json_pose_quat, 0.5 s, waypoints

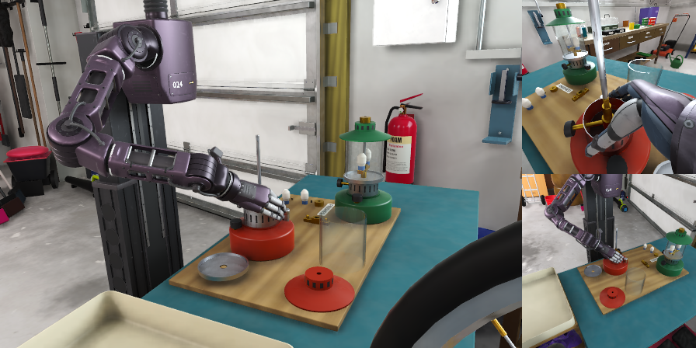R 433 -150 937, -19 66 -72, 96 27 -1, 81, tips 13 -13 103, 18 88 105, 3 90 105, -11 91 101, -23 89 85. Base. Camera 866 -955 1281, -45 85 -28, 89 46 -4
{"arm": {"position": [0.433, -0.150, 0.937], "rotation": [0.299, -0.564, -0.737, -0.220], "gripper": 0.081, "thumb": [0.013, -0.013, 0.103], "index": [0.018, 0.088, 0.105], "middle": [0.003, 0.090, 0.105], "ring": [-0.011, 0.091, 0.101], "little": [-0.023, 0.089, 0.085]}, "base": [0.000, 0.000, 0.000]}

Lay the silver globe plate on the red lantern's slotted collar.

{"arm": {"position": [0.437, -0.167, 0.959], "rotation": [0.293, -0.575, -0.731, -0.221], "thumb": [0.013, -0.028, 0.092], "index": [0.017, 0.107, 0.093], "middle": [0.003, 0.107, 0.093], "ring": [-0.010, 0.107, 0.091], "little": [-0.024, 0.101, 0.075]}}
